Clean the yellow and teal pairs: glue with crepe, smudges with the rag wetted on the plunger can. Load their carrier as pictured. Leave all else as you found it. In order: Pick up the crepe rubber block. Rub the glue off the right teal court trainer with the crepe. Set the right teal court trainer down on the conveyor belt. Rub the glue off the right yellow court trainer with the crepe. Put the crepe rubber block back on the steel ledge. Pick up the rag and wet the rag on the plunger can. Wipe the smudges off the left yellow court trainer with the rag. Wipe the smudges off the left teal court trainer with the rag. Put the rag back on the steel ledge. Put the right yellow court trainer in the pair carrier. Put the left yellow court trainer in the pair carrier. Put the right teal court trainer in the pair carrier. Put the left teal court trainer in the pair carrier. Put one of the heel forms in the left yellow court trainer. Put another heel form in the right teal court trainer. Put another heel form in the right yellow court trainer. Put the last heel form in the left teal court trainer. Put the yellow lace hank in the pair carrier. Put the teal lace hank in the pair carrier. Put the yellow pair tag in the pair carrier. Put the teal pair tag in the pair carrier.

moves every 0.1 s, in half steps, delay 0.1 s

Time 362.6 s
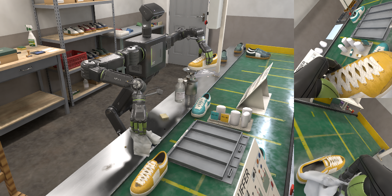C526 R486668486500600500495500400000t512539624i521550626m506553626r488547622l472549609e420608547 L601639679500600500453500588074t514500624i521411626m504412625r488411622l473411609e567606771

R495498495498504500500e500500500
Re500500500
hold
hold
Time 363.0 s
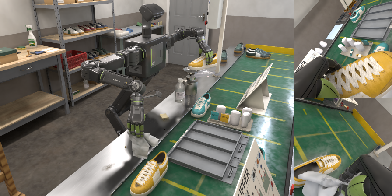C526 R485668484500600500492500400000t512539624i521550626m506553627r488547622l472549609e420608547 L601639679500600500453500588074t514500624i521411626m504412625r488411622l473411609e567607771

hold
hold
hold
hold
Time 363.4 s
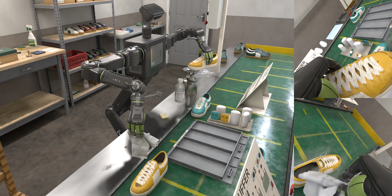C526 R485668484500600500492500400000t512539624i521550626m506553627r488547622l472549609e420608547 L601639679500600500453500588074t514500624i521411626m504412625r488411622l473411609e567607771

R500512484494500499500
R497528462486500497500
R495542443481502495500
R496550433475502494500
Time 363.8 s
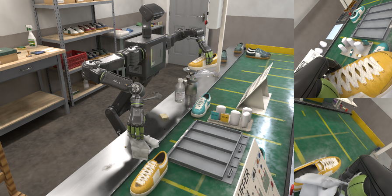C526 R485672479501600493492493401000t512539624i521550626m506553627r488547622l472549609e422608546 L601639679500600500453500588074t514500624i521411626m504412625r488411622l473411609e567607771

R495554429473502493500
R495556427473502493500
R495552429474502496500
R494548431480502497500e553510470
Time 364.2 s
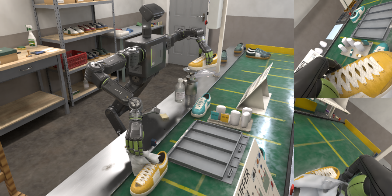C526 R484684462505597474490475404000t512540624i521550626m506553627r488547622l472549609e430610540 L601639679500600500453500588074t514500624i521411626m504412625r488411622l473411609e567607771

R494540433486502497500e555512470 Lt501453493i500525498l499501500
R495534435e556512474
R496528439496502499500e557518477
R495524443e556520481
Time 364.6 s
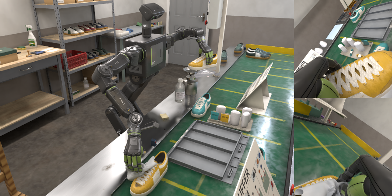C526 R483692448507594467489468406000t512540624i521550626m506553627r488547622l472549609e442613535 L601639679500600500453500588074t515500624i521411626m504412626r488411622l472412610e567606771

R496522456e548520487
R497520470e539518491
R499510485498500500500
hold
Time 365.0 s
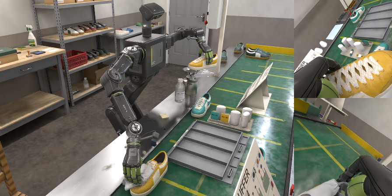C526 R482698439507594466489467406000t512540624i521550626m506553627r488547622l472549609e451617532 L601639679500600500453500588074t515500624i521411626m504412625r488411622l472412610e567606771

R500496502
hold
hold
hold
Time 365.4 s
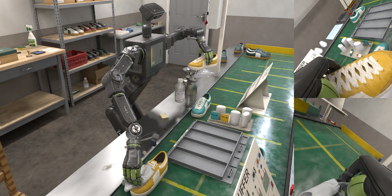C526 R483698439507594466489467406000t512540624i521550626m506553627r488547622l472549609e451617532 L601639679500600500453500588074t515500624i521411626m504412626r488411622l472412610e567606771

R500500502
R500506502
R500508502
R500510502
R500496502 Lt499452492l501499500
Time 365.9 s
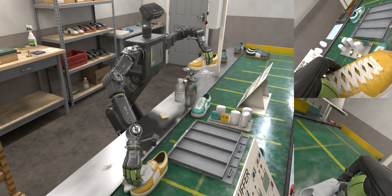C526 R482699439507594466489466406000t512540624i521550626m506553627r488547622l472549609e451618532 L601639679500600500453500588074t515500624i521411626m504412625r488411622l472412610e567606771

hold
hold
R500500500
Lt501453493l500502501
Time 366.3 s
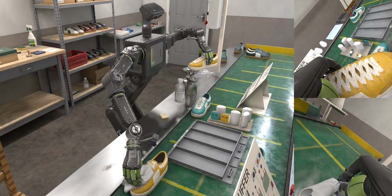C526 R482698439507594466489467406000t512540624i522550626m506554627r488547622l472549609e451617532 L601639679500600500453500588074t513500624i521411626m504412625r488411622l473410609e567606771

hold
hold
hold
R494502492
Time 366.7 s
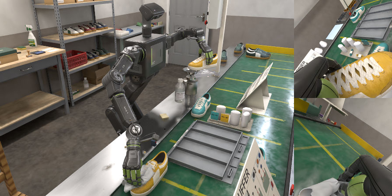C526 R483698439507594466489467406000t512540624i522550626m506554627r488547622l472549609e451617532 L601639679500600500453500588074t514500624i521411626m504412625r488411622l473411609e567606771

R484508482 Lt502453493
R492508492
R507500512
R520496529
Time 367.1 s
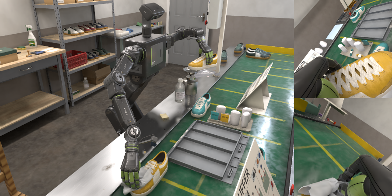C526 R481699437507594466489466406000t512540624i522550626m506554627r488547622l472549609e452618532 L601639679500600500453500588074t514500624i521411626m504412625r488411622l473411609e567606771

R523498532
R513504515
R498510493
R487512478
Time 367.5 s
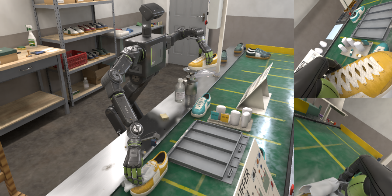C526 R483698440507593465489466407000t512541624i522551626m506554627r488547622l472549609e451618533 L601639679500600500453500588074t514500624i521411626m504412625r488411622l473411609e567606771

R482510473
R491504487 Lt502453493l499500500
R505496512
R518494527
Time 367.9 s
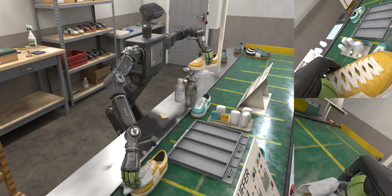C526 R481699437507594466489467406000t512541624i522551626m506554627r488547622l472549609e452618532 L601639679500600500453500588074t515500624i521411626m504412625r488411622l473411609e567606771

R523498534
R512504517
R496510493
R485512476
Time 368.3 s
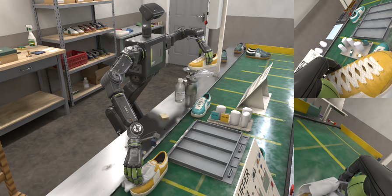C526 R483698440507593465489466407000t512541624i522551626m506554627r488547622l472549609e450618533 L601639679500600500453500588074t515500624i521411626m504412625r488411622l472411609e567606771

R482510471
R493504488
R507496512
R518494529
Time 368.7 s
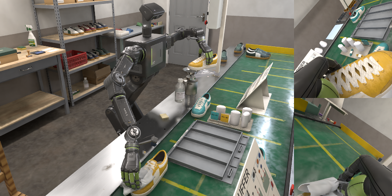C526 R481700437507594466489467406000t512541624i522551626m506554627r488547622l472549609e452619532 L601639679500600500453500588074t515500624i521411626m504412625r488411622l472411609e567606771

R521498534
R512504517
R496510491
R487512476
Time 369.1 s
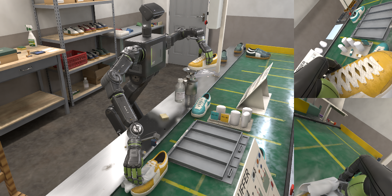C526 R483699440507594465489466407000t512541624i522551626m506554627r488547622l472549609e450618533 L601639679500600500453500588074t515500624i521411626m504412625r488411622l472411609e567606771

R482510473
R492504490
R507496512
R518494527
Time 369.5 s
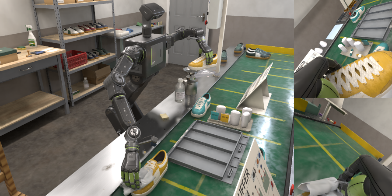C526 R481700437507594466489467406000t512541624i522551626m506554627r488547622l472549609e451619533 L601639679500600500453500588074t515500624i521411626m504412625r488411622l472411609e567606771

R523498532
R512504517
R496510493
R491512486
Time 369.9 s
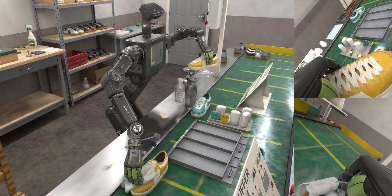C526 R483699440507594465489466407000t512541624i522551626m506554627r488547622l472549609e450618533 L601639679500600500453500588074t515500624i521411626m504412625r488411622l472411609e567606771

hold
hold
hold
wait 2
R500472500
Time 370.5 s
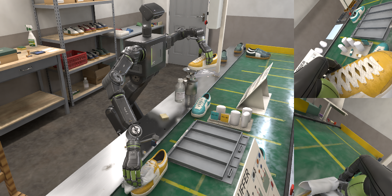C526 R482699439507594466489466406000t512541624i522551626m506554627r488547622l472549609e451619533 L601639679500600500453500588074t515500624i521411626m504412625r488411622l472411609e567606771

R500442500
R500412500
R501394504t508536481i497478489m499486493 Lm501512498l501500500
R508384510500498500500t506529487i497482492m499488494
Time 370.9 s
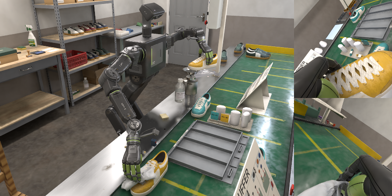C526 R483686439507594466489467406000t512540624i522551626m506554627r488547622l472549609e442612535 L601639679500600500453500588074t515500624i521411626m504412625r488411622l472411609e567606771

R520390519502494500500t506525489i498484493m499489495
R540410538504490501500t507530486i497482492m500488494
R561434556508486502500t508535483i497479490m501486493
R574466567510482502500t509538480i498477489m502485493
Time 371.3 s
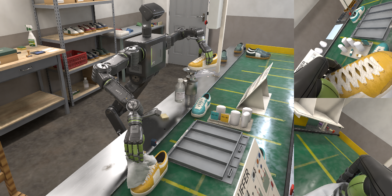C526 R489665445508595468493469405000t510540624i520550626m503554627r488547622l472549609e435608538 L601639679500600500453500588074t515500624i521411626m504412625r488411622l473411609e567606771

R581488575512482503500t510542476i497475487m501484492
R584502578511482505500t510543474i496475486m498483491
R584506578511480505500
R582506577511480505500t511543475i496476487
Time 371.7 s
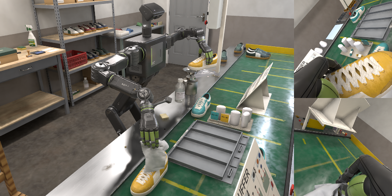C526 R506663461508597477507476403000t510540624i522548625m503554627r488547622l472549609e436608537 L601639679500600500453500588074t515500624i521411626m504412625r488411622l473411609e567606771

R582504577512482503500
R582506577509482504500t510537481i496480490m503485492e537494484 Le500502500
R582506577509482504500t510536482e544494482 Ll499501500
R583504576511482505500t509530487i497484493m501487494e545496482
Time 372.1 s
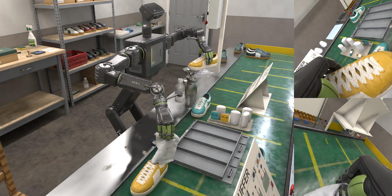C526 R524665478508599485521484404000t510540624i522548625m505554627r488547622l472549609e444607534 L601639679500600500453500588074t515500624i521411626m504412625r488411622l473411609e567606771

R580506577511482507500t508529487i497485493e554498482
R582504577509482506500t509533485i496483492m499485493e560496482 Ll500503501
R582504577509482506500t509529487i497485493m501487493e563496484
R580506577511482507500t509528488i498486493e569498488
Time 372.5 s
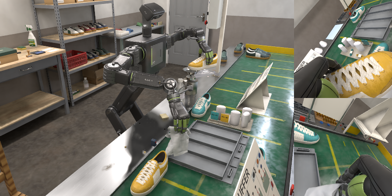C526 R542667494505600493534492406000t509540624i522548625m505554628r488547622l472549609e457607530 L601639679500600500453500588074t515500624i521411626m504412625r488411622l473412609e567606771

R577504572509482506500t508529487i497485493e570498490
R562504558507486506500t508523492i498488495m500488495e561498494
R545502544505490503500e546498497 Ll500501500
R523500524504494501500
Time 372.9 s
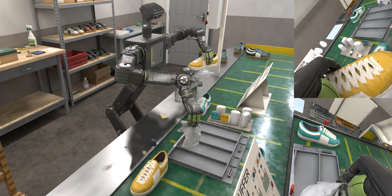C526 R557668509500600499545499411000t509540625i523548625m503554628r488547622l472549609e469607529 L602639679500600500453500588074t515500624i521411626m504412625r488411622l473412609e567606771

Rt507523491
Ll500502501
Ri495492496
hold
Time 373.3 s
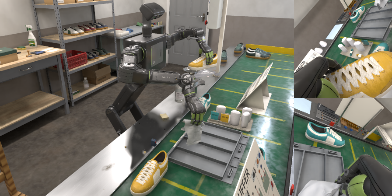C526 R559668511500600501546501411000t509540625i524545624m503554628r488547622l472549609e470607529 L601639679500600500453500588074t515500624i521411626m504412625r488411622l472411609e567606771

Rt508523491i497491496 Ll501500500
Ri499489495
hold
hold
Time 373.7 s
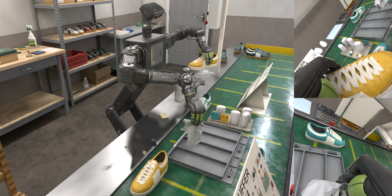C526 R559668511500600501546501411000t506541624i519548625m503555628r488547622l472549609e470607529 L601639679500600500453500588074t515500624i521411626m504412625r488411622l473411609e567606771

hold
hold
hold
hold
